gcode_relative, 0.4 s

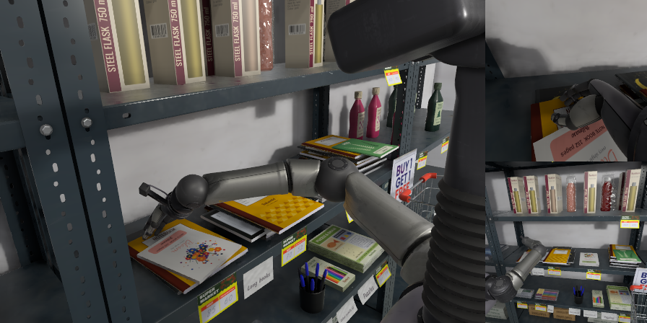R 691 -11 46, 36 54 -76, 78 -62 -6, 27, tips 13 20 104, 18 59 105, 3 60 105, -11 59 102. Base. Camera 6 323 459, 68 -66 -32, -71 -70 -5

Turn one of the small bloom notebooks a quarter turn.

G91 G1 X-64.1 Y-7.5 Z0.8 A1.7 B-1.2 C-0.2 S26.8
